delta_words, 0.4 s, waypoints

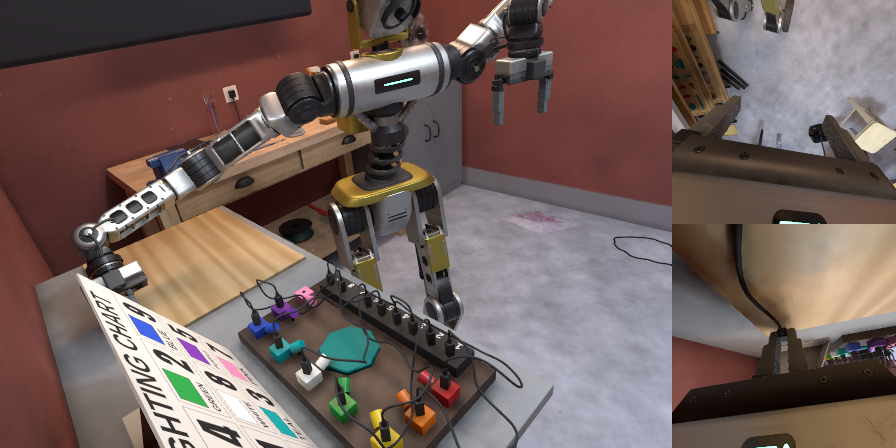R -475 491 611, 46 71 -53, 75 1 66, 11. L 377 264 908, 0 100 0, 93 0 36, 110. Base. Camera 524, -7 47 88, 99 15 0

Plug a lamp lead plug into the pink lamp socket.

R right 20 up 48 away 3 tipnear 11 ccw 19 tipleft 12 close 11 L right 0 B500500500
